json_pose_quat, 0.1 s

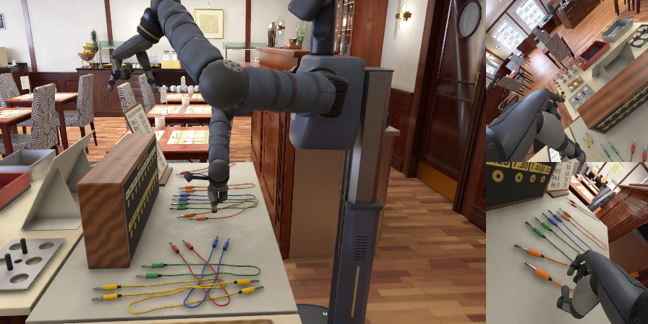R 398 -59 39, 0 0 -100, 18 -98 0, 11, tips 17 28 106, 18 66 107, 6 43 74, -10 40 66, -21 39 60. L 568 224 521, 0 0 -100, -100 0 0, 72, tips 15 12 123, 16 -105 124, 6 -43 74, -10 -40 66, -22 -39 60. Camera 230 1175 635, 5 -95 -31, -100 -5 1
{"right": {"position": [0.398, -0.059, 0.039], "rotation": [0.001, 0.996, 0.090, -0.001], "gripper": 0.011, "thumb": [0.017, 0.028, 0.106], "index": [0.018, 0.066, 0.107], "middle": [0.006, 0.043, 0.074], "ring": [-0.010, 0.040, 0.066], "little": [-0.021, 0.039, 0.060]}, "left": {"position": [0.568, 0.224, 0.521], "rotation": [0.000, 0.707, -0.707, 0.000], "gripper": 0.072, "thumb": [0.015, 0.012, 0.123], "index": [0.016, -0.105, 0.124], "middle": [0.006, -0.043, 0.074], "ring": [-0.010, -0.040, 0.066], "little": [-0.022, -0.039, 0.060]}}

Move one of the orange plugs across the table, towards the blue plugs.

{"right": {"position": [0.405, -0.059, 0.038], "thumb": [0.018, 0.028, 0.106], "ring": [-0.010, 0.040, 0.067], "little": [-0.021, 0.039, 0.059]}, "left": {"index": [0.016, -0.106, 0.124], "little": [-0.021, -0.039, 0.061]}}
